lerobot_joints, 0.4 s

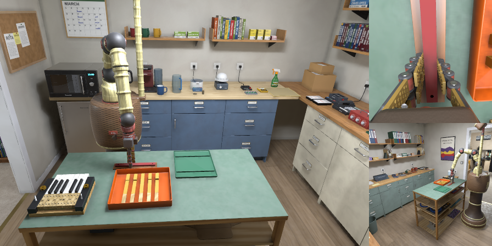R joints -18 25 45 91 0 19 -71, 501 151 34, 0 0 -100, 100 -2 0, 23. Torso joints 403. Base. Camera 1715 334 853, -90 10 -42, 10 99 2
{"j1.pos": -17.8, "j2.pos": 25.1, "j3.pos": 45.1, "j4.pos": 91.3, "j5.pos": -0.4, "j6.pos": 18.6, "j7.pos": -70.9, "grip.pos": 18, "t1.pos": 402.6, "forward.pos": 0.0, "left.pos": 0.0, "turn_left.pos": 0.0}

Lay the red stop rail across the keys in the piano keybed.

{"j1.pos": -16.7, "j2.pos": 23.4, "j3.pos": 44.4, "j4.pos": 92.1, "j5.pos": 0.9, "j6.pos": 20.2, "j7.pos": -73.3, "grip.pos": 10, "t1.pos": 402.6, "forward.pos": 0.0, "left.pos": 0.0, "turn_left.pos": 0.0}
